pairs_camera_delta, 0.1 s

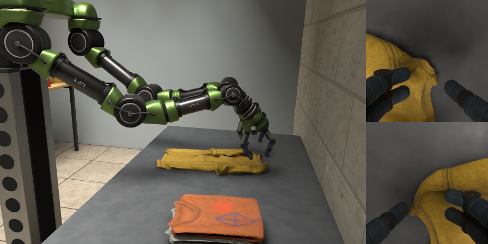R 271 113 1106, 17 95 27, -97 11 23, 39, tips 0 -28 146, 12 27 147, -12 27 147. L 284 72 1254, 17 97 20, 99 -16 -7, 37, tips 0 28 146, 12 -27 146, -12 -26 147. Base. Camera 1268, 1 -97 -26

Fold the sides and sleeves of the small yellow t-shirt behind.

R: position x=-10 y=-22 z=-7 rotation rx=-0.5 ry=+1.2 rz=+1.4 grip=+5 thumb thumb_x=+0 thumb_y=-3 thumb_z=+0 index index_x=+0 index_y=+3 index_z=+0 middle middle_x=+0 middle_y=+3 middle_z=+0 | L: position x=-16 y=-30 z=-1 rotation rx=+1.0 ry=-1.7 rz=+0.6 grip=+1 thumb thumb_x=+0 thumb_y=+0 thumb_z=+0 index index_x=+0 index_y=+1 index_z=+0 middle middle_x=+0 middle_y=+0 middle_z=+0 | base forward=+0 left=+0 turn_left=+0.0
